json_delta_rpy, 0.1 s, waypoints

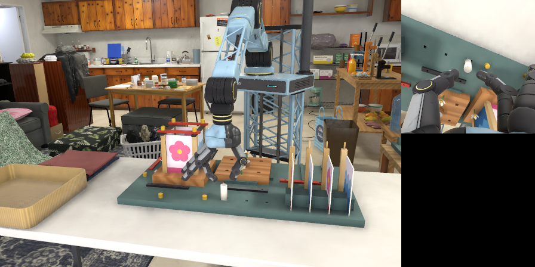R 842 360 110, -1 0 -100, 72 -70 -1, 38, tips 0 -32 176, 30 125 157, 0 29 178, -30 125 157. Base. Camera 1642 988 542, -71 -64 -27, -66 75 -3

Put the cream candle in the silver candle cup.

{"arm": {"position": {"x": 0.3, "y": 0.3, "z": -15.9}, "rotation": {"roll": 0.2, "pitch": -0.4, "yaw": 0.5}, "thumb": {"thumb_x": 0.0, "thumb_y": 0.1, "thumb_z": 0.1}, "index": {"index_x": 0.0, "index_y": 0.7, "index_z": 0.0}, "middle": {"middle_x": 0.0, "middle_y": 0.4, "middle_z": 0.1}, "ring": {"ring_x": 0.0, "ring_y": -0.6, "ring_z": -0.1}}, "base": {"forward": 0.1, "left": 0.0, "turn_left": 0.0}}
